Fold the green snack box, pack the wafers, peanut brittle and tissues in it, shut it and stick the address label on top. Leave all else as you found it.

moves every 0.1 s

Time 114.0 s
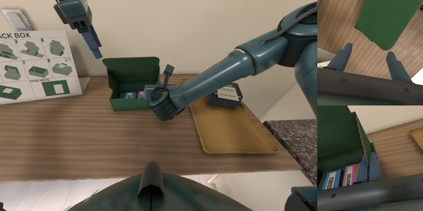C543 R501566358495528596600503504001e568512309 L453530351506598517530514406070e403509291

L525502523493515507500e548484519
L531506520494512506500e549491517
L534511515496508504500e544499516
L522509509498504502500
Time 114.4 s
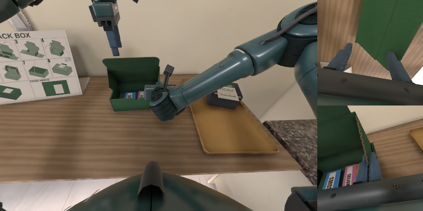C543 R501566358495528596600504504001e568512309 L466533359499600506511506401070e424505299

L507503503
hold
hold
hold
hold
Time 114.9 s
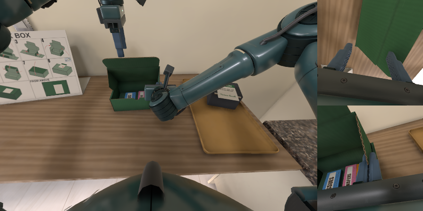C543 R501566358495528596600504504001e568512309 L468534360499600506510506401070e426505300

L500500501
hold
L500500501
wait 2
L499507493499501500500
